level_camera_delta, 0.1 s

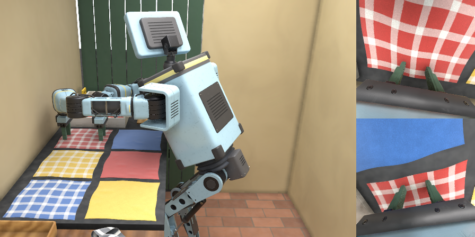R -383 751 1644, 1 100 1, -2 1 -100, 51. L -573 752 1648, 0 100 1, -3 1 -100, 51. Base. Camera 1569, 1 36 93, 100 -3 0

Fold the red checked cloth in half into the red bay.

R500505499 L500506499 B500500500
